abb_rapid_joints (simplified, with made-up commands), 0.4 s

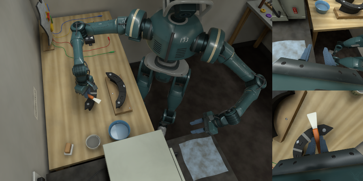R joints 52 73 -56 107 -98 88 -53, 410 -374 125, 1 6 -100, 99 -11 0, 15. L joints 12 64 -19 111 -80 66 -56, 411 241 126, 18 -69 -70, -97 -24 -1, 40. Torso joints 476. Base. Camera 980 40 1139, -56 -13 -82, -31 95 6
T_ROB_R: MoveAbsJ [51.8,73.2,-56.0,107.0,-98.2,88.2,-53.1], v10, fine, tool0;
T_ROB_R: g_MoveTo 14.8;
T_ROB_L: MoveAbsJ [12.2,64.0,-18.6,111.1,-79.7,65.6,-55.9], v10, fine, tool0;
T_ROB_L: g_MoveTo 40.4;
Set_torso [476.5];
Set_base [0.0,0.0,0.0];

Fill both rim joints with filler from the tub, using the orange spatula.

T_ROB_R: MoveAbsJ [53.6,67.4,-56.1,104.2,-102.0,91.7,-33.4], v80, fine, tool0;
T_ROB_R: g_MoveTo 0.0;
Set_base [-0.2,0.0,0.0];
